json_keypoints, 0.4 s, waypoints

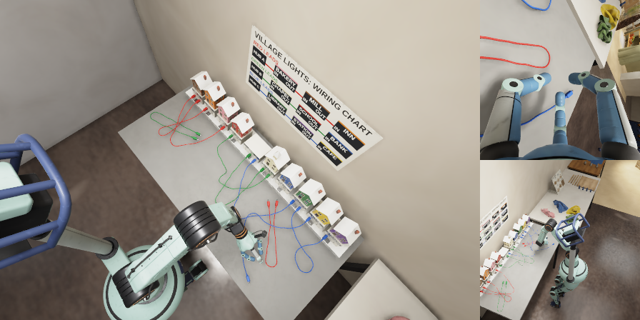R 359 -245 83, -3 -80 -60, -92 -21 32, 33, tips 0 -25 146, 21 12 146, -21 13 147. Base. Camera 270 -131 1247, 27 23 -93, 74 -67 5
{"arm": {"points": [362.4, -149.4, 154.7, 383.3, -239.8, 74.1, 334.2, -250.9, 91.4], "thumb": [0.0, -24.8, 146.4], "index": [21.1, 12.2, 146.1], "middle": [-21.2, 12.5, 146.6]}, "base": [0.0, 0.0, 0.000]}

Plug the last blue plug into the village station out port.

{"arm": {"points": [333.4, -158.4, 138.6, 325.6, -248.7, 55.6, 276.6, -247.7, 76.1], "thumb": [0.0, -25.6, 146.3], "index": [21.4, 12.7, 145.5], "middle": [-21.1, 12.6, 146.7]}}
